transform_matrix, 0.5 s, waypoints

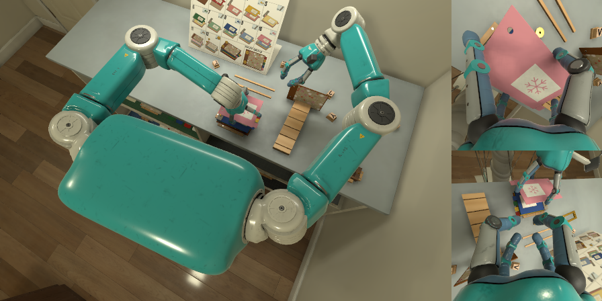R 501 -175 218, -48 50 -72, 81 56 -15, 32, tips 0 -23 123, 23 0 123, 0 23 123, -23 0 123. L 396 -41 117, 38 -5 -93, 92 -7 38, 102, tips 0 59 123, 86 0 117, 0 -56 123, -80 0 120. Base. Camera -12 -202 845, 29 19 -94, 38 -92 -6
right matrix: -0.329 0.814 -0.479 0.501 0.660 0.561 0.500 -0.175 0.676 -0.152 -0.721 0.218; gripper: 0.032; thumb: 0.000 -0.023 0.123; index: 0.023 0.000 0.123; middle: 0.000 0.023 0.123; ring: -0.023 0.000 0.123
left matrix: 0.084 0.923 0.376 0.396 0.996 -0.072 -0.045 -0.041 -0.015 0.378 -0.926 0.117; gripper: 0.102; thumb: 0.000 0.059 0.123; index: 0.086 0.000 0.117; middle: 0.000 -0.056 0.123; ring: -0.080 0.000 0.120
base: 0.000 0.000 0.000

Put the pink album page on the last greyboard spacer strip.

right matrix: -0.616 0.787 -0.040 0.555 0.687 0.561 0.462 -0.293 0.386 0.257 -0.886 0.167
left matrix: 0.077 0.997 -0.007 0.404 0.997 -0.077 -0.027 -0.025 -0.027 -0.005 -1.000 0.064; gripper: 0.087; thumb: 0.000 0.052 0.124; index: 0.088 0.000 0.116; middle: 0.000 -0.046 0.123
